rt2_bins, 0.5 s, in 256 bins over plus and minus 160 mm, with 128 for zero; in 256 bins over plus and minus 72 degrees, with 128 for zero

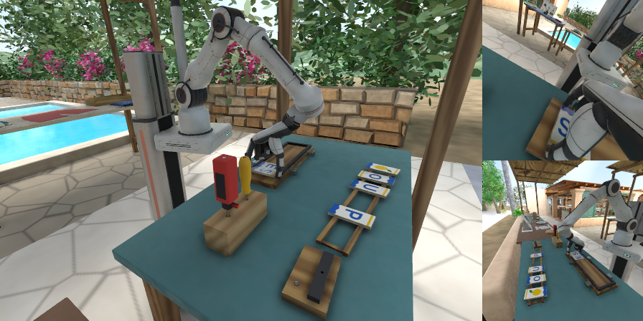R 452 -214 40, -5 -13 -99, -96 27 1, 71, tips 21 4 177, 22 129 178, 9 64 89, -14 61 80, -31 59 72. Base. Camera 637 -987 419, -30 87 -39, 95 32 -4

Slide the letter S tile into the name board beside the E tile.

0 128 128 128 128 128 128 99 128 112 127 128 143 127 128 128 132 128 126 130 128 126 130 128 128 128
